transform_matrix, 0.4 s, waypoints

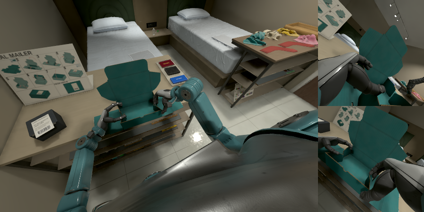R 425 -184 111, -1 28 -96, 100 6 1, 58, tips 15 10 124, 21 83 125, 4 83 125. L 517 0 77, -3 -100 -3, -99 3 -13, 68, tips 22 -6 125, 21 -90 126, 7 -89 125. Base. Head -27 53. Camera 130 -33 563, 53 -27 -80, -45 -89 0
right matrix: -0.065 0.998 -0.007 0.425 0.958 0.064 0.278 -0.184 0.278 0.011 -0.960 0.111; gripper: 0.058; thumb: 0.015 0.010 0.124; index: 0.021 0.083 0.125; middle: 0.004 0.083 0.125
left matrix: -0.134 -0.991 -0.025 0.517 -0.031 0.029 -0.999 0.000 0.991 -0.133 -0.034 0.077; gripper: 0.068; thumb: 0.022 -0.006 0.125; index: 0.021 -0.090 0.126; middle: 0.007 -0.089 0.125
base: 0.000 0.000 0.000
head: -0.470 0.930

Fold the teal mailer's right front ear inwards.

right matrix: -0.043 0.999 -0.005 0.424 0.984 0.043 0.173 -0.162 0.173 0.003 -0.985 0.078; middle: 0.004 0.084 0.125
left matrix: -0.118 -0.993 -0.024 0.517 -0.032 0.028 -0.999 0.001 0.992 -0.117 -0.035 0.068; gripper: 0.071; thumb: 0.015 -0.003 0.125; index: 0.021 -0.089 0.126; middle: 0.004 -0.090 0.125
